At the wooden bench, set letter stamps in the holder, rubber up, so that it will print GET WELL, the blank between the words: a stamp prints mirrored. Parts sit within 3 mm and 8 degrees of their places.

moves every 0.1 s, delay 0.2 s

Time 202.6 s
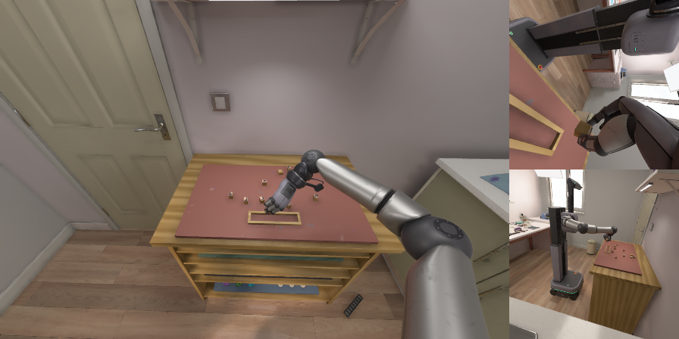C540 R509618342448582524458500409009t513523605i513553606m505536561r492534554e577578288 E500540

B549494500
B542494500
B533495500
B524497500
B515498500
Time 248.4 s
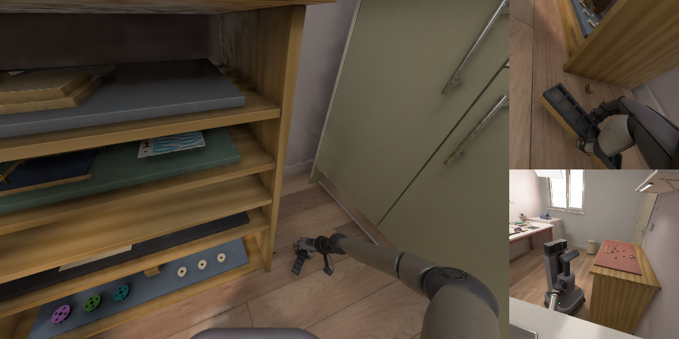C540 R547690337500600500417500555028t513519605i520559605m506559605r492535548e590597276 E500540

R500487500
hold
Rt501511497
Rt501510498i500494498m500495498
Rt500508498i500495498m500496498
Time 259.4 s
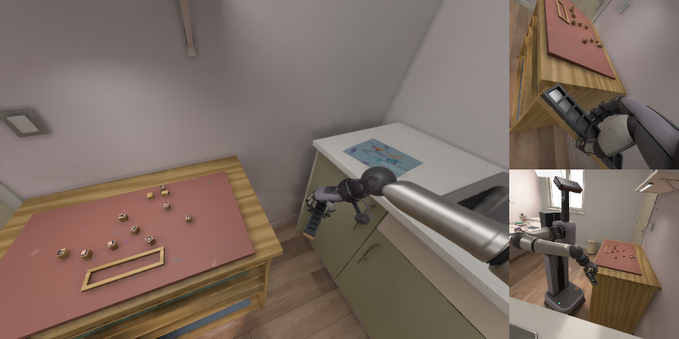C540 R547618337500600500417500555028t513518605i520558606m506559605r492536547e600570260 E500540

R499480499e500476500
R499485499e500482500
R499490500t501509498e500488500
Re500497501
hold
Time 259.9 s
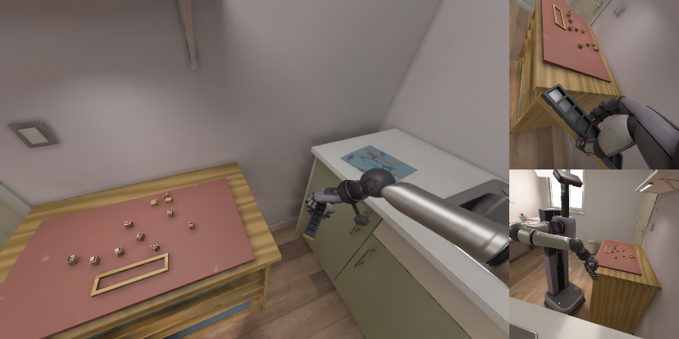C540 R547619337500600500417500555028t513518605i520558606m506559605r492536547e600570260 E500540

Rt501511498m499495499
Rt501513497i499494498
Rm499494498
R499498499
Rt501514497i499493499m500494498
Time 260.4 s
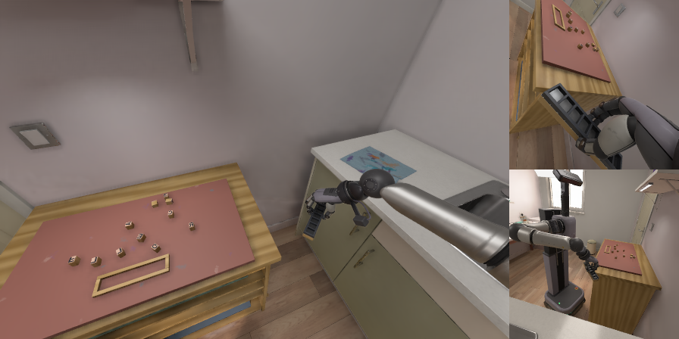C540 R547619337500600500417500555028t513518605i520558605m505559605r492536547e600570261 E500540

Rt501516496i499492498m500493497 B497505504
Rt501517496 B493514511
Rt501516496i499492498m500493498 B487525520
B481535527
R496497498 B476543534
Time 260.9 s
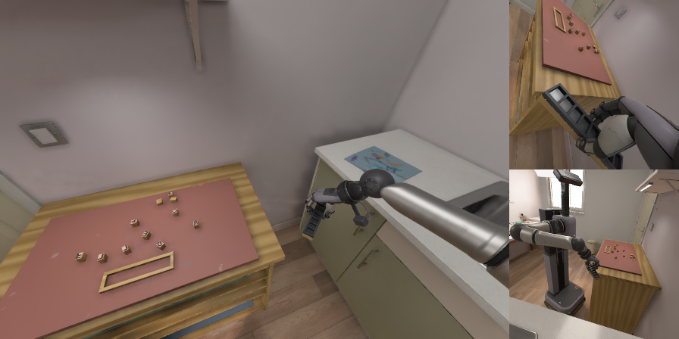C540 R546620337499600500417500555027t513519605i520558605m505558605r492536547e600570260 E500540

B473549539
B471553542
B469555544
B469555545
B470553543
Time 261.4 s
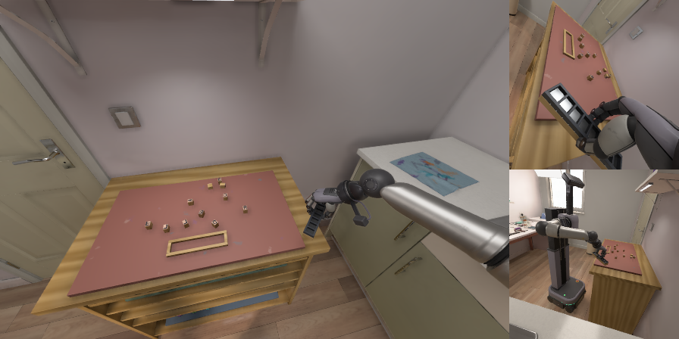C540 R547619337500600500417500555027t513519604i520558605m505559605r492536547e604570260 E500540

Rt501515497 B473549539
B476544535
B480536529
Rt501514497i499493499m500494498 B485527522
Rt501513497i499494499 B491517514
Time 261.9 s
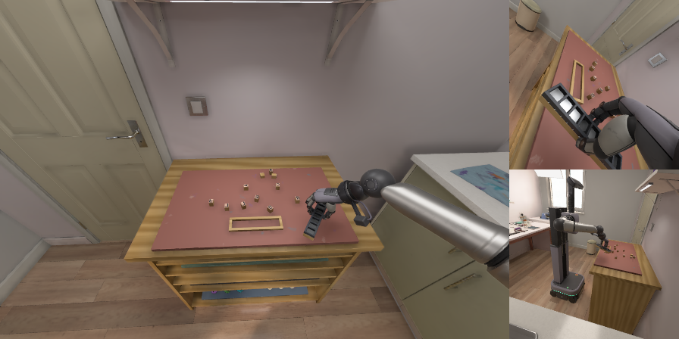C540 R548619337500600500417500555027t513519605i520558605m505558605r492536547e604570260 E500540

Rt501512497m500495498
Rt501511498i500494499
Rt501510498i500495499
Rm500495499
hold
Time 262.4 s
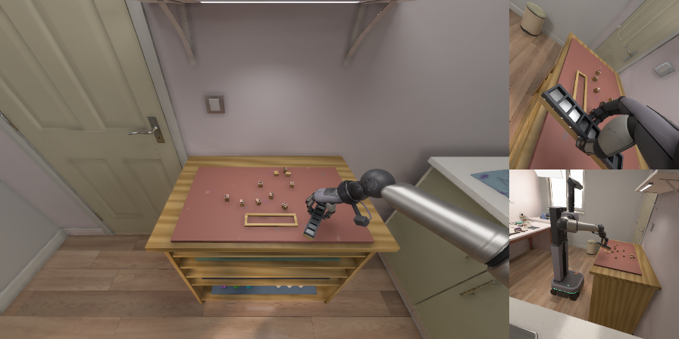C540 R547619337500600500417500555028t513519605i520559606m506559605r492536547e600570260 E500540

hold
hold
hold
R495499501500503500500t500509498i499496499m499496498
R490499502500507500500t500508498r500500501
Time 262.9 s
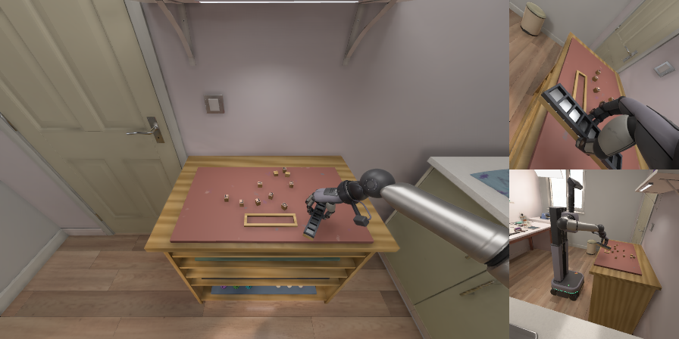C540 R547619337500600500417500555028t513518605i520559606m506559605r492536547e600570260 E500540

R483499504500512500500
R478499505500517500500t501511498i500495499m500495499
R473499507501521500500t501516496i500493498m500493498
R469498508501524500500t502519495i499491497m500492497
R466499509500527500500i499491498r500501499
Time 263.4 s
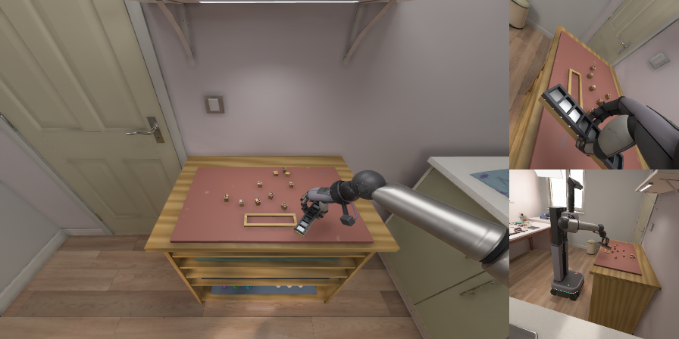C540 R542619339500600500426500567028t513518604i520559606m505559605r492536548e599568262 E500540

R464499509500529500500t501517496
R462499510501530500500t501519495m500492497e478483529
R462500510501530500500
R463505510501529501500t501518496
R465512510501528501500t501516496i499492498m500493498
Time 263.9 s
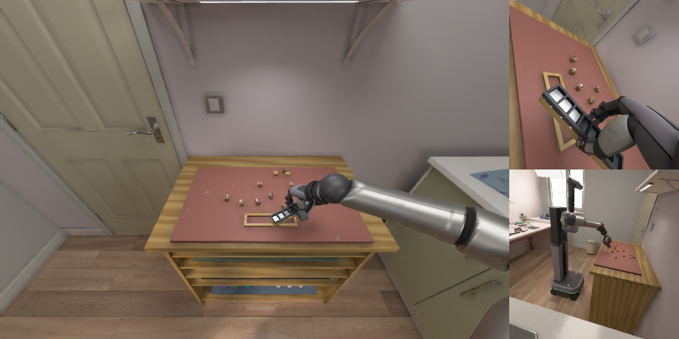C540 R528619343501600500457500590027t513519604i520558606m505558605r492537547e593561271 E500540

R469520508501525501500
R472525507501522500500t501514496i499493498
R478525505501517500500t501513497m499494498
R484521504501513500500t501512497
R491513502t502514497
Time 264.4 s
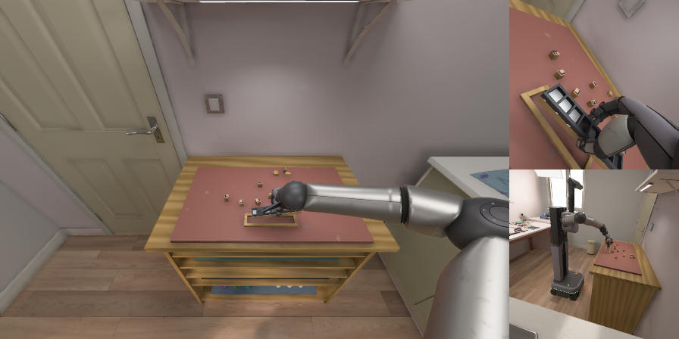C540 R515627347501600500493500600027t513519604i520558605m506559605r492537547e580558286 E500540

R495506500t502516496i499492498m500493497
Rt502517496m500492498
hold
Rt501518496
Rt501517496
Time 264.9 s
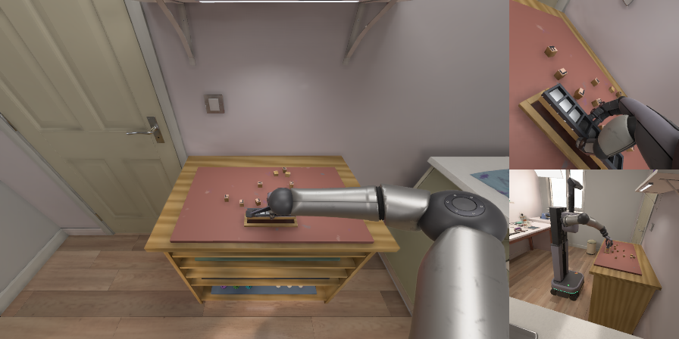C540 R512631348501600501502499600027t513519604i520558605m505558605r492537547e574560291 E500540

hold
Rt501514497i499493499m500493498
R499499498t501513497m500494498
Rt501512497i499494499
Rt500511498m499495498
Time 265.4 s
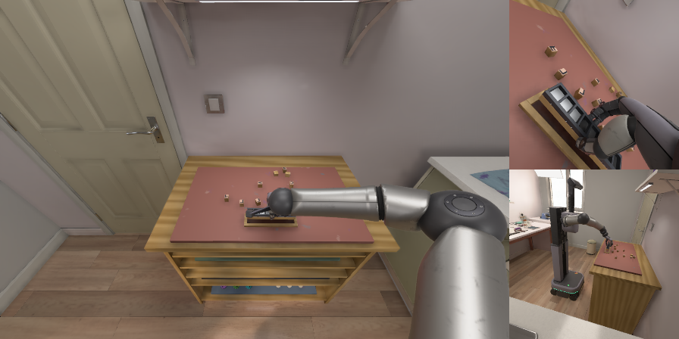C540 R512631348501600501502499600027t513519605i520559606m506559605r492537547e574560291 E500540

Rt500510498i499495499
Rt500509498
Ri500495499m500496499
Rt501510498
R499501499t501512497i500494498m500495498
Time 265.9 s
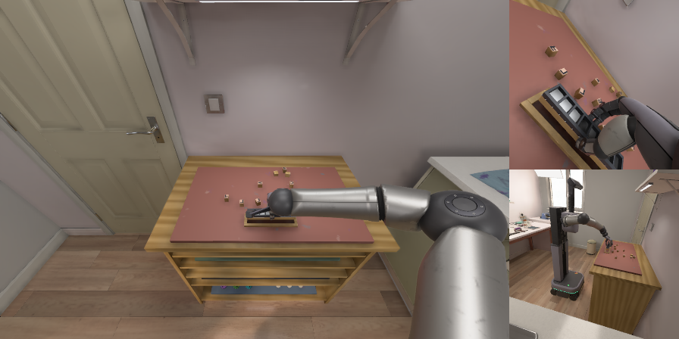C540 R512631348501600501502499600028t513518605i519559606m505559605r492537547e574560291 E500540

R499505500500500501500e504507500
R499509500500499502500
R499510500500499502500t501515497i499493499m500493498
R499508500t501519495i499491498m500491497
R499506499t501521495i499490498
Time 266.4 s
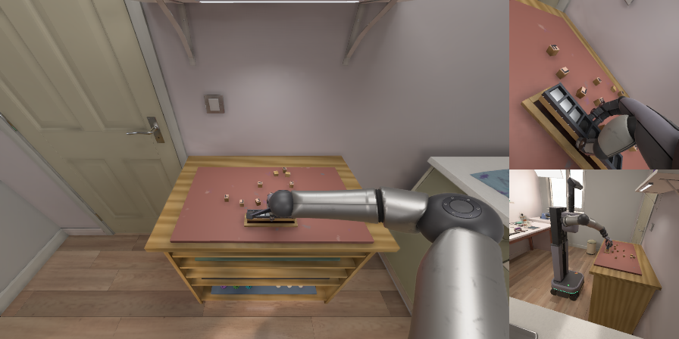C540 R512634348499600501501499600027t513519604i520558605m505559605r492537547e575562291 E500540

R499503499t501519495
Rt501518495
Rt501516496i499492498m500492497
Rt501514497i499493498m500493498
Rt501512497m499494498
Ri499494498m499494498
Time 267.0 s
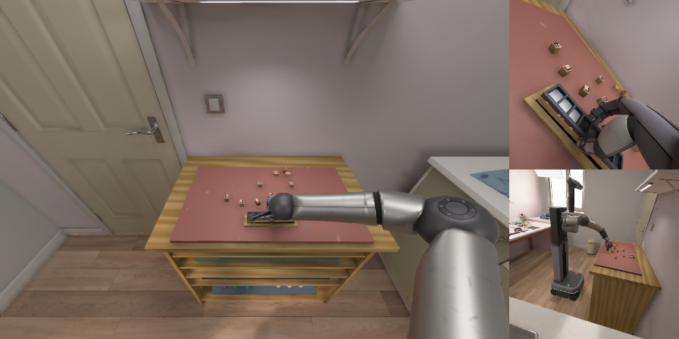C540 R512636348499600501501499600027t513519604i520558606m506559605r492537547e575563291 E500540

Rt501511497i499494499
R498498499500501499500t501513497
R498497499500501497500t502517496i499492499m500492498
R497497500500502495500t502518495i499491498m500492497
R497497500500502495500t502518496
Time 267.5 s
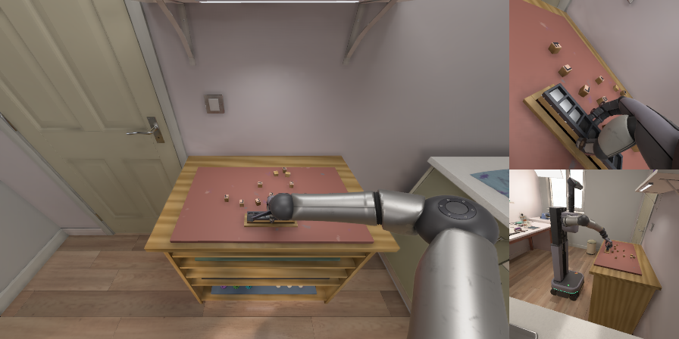C540 R512636348499600501501499600027t513519604i520559605m505559605r492537547e575563291 E500540

Rt501516496i499492498
R499498499500501498500t501515497m500493498
Rt501514497i499493498m500494498
R499498499500500499500t501513497
Ri499494498
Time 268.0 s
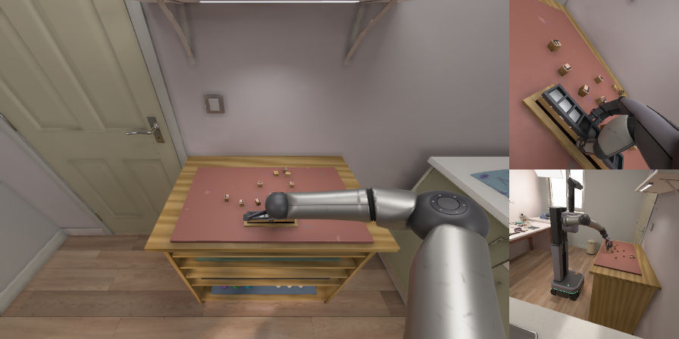C540 R511635348504600501503499600027t513519604i520558606m505558605r492537547e572562293 E500540

Rt501512498i499494499
R499499499t501513497
Rt501515497i499493499
Rt501514497
R500500499t501513497
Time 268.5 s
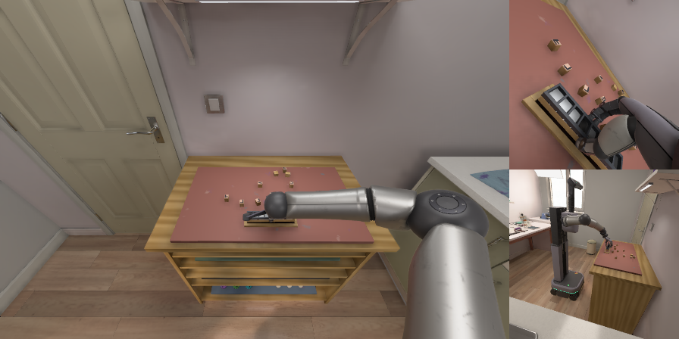C540 R511635348505600501503499600027t513518605i520558606m506558605r492537547e572562293 E500540

R500501499t501512497i500494498m499495498
R500502499t501511498
R499502500i500495499m500495499
R499502500t501513497i499494499m500494498
R499502499t501516496i499492498m500493498
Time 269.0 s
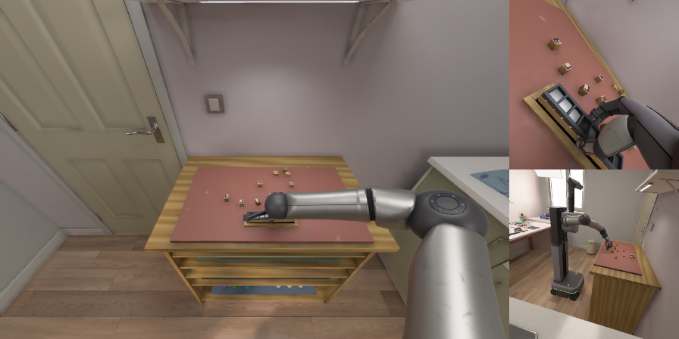C540 R511636348505600501503499600027t513519605i520558605m505559605r492537547e572562293 E500540

Rt501515496i499492498
Rt501514497
Ri499493499
hold
hold
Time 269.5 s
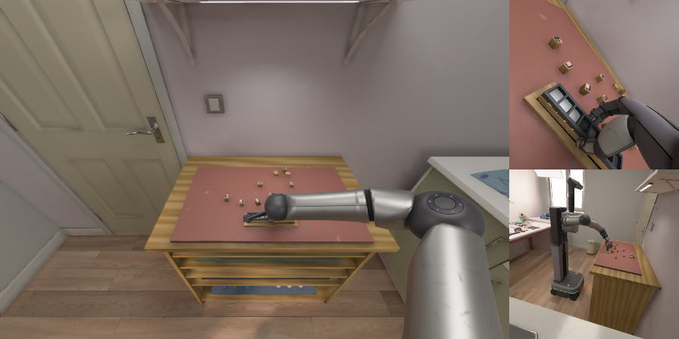C540 R511637348505600501503499600027t513519605i520558605m505559605r492537547e571562293 E500540

R499499500500499500500t501512497i499494498m500494498
R499500500500499501500t501511498m500495499
Rt501510498i499495499
R500501499500500502500t501512497i499494499
R500501499500500502500t501514497m499494498
